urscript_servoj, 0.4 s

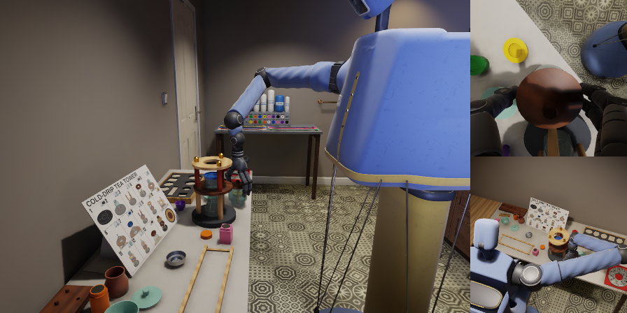R joints 94 59 -124 124 -63 -15 18, 542 -362 86, 0 0 -100, -67 74 0, 108, tips 0 -65 176, 15 64 178, -15 66 178. Torso joints 779. Base. Camera 517 1047 661, 2 -96 -27, -100 -2 -1
servoj([1.6413, 1.0359, -2.1718, 2.1605, -1.0941, -0.2644, 0.3122])
rq_move(75)
set_thumb([0.000, -0.065, 0.176])
set_index([0.015, 0.064, 0.178])
set_middle([-0.015, 0.066, 0.178])
set_torso([0.779])
set_base([0.000, 0.000, 0.0000])

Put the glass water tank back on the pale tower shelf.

servoj([1.6369, 1.0374, -2.1720, 2.1586, -1.0883, -0.2692, 0.3076])
rq_move(89)
set_thumb([0.000, -0.063, 0.177])
set_index([0.015, 0.058, 0.178])
set_middle([-0.015, 0.060, 0.179])
set_base([0.000, 0.000, 0.0001])
